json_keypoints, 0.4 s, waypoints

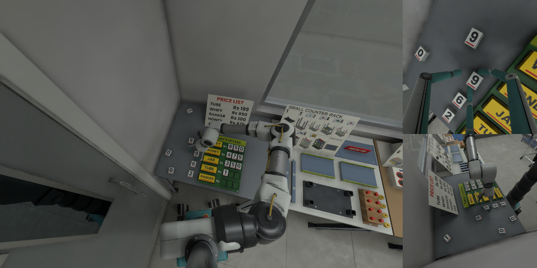R 480 -17 22, 10 31 -95, -29 -90 -33, 47, tips 0 -29 200, 26 15 199, -27 15 199. Base. Camera 44 -15 1154, 45 -5 -89, -12 -99 0
{"arm": {"points": [467.9, -54.7, 135.0, 489.4, 12.8, 32.4, 469.7, -47.5, 10.6], "thumb": [0.0, -29.4, 199.6], "index": [25.9, 14.6, 199.4], "middle": [-26.6, 15.1, 199.1]}, "base": [0.0, 0.0, 0.000]}

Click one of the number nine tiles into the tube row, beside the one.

{"arm": {"points": [464.5, -59.6, 157.0, 484.8, 4.4, 53.3, 467.4, -49.1, 33.9], "thumb": [0.0, -29.2, 199.6], "index": [24.0, 14.1, 199.4], "middle": [-23.6, 14.2, 199.3]}, "base": [0.4, 0.7, 0.000]}
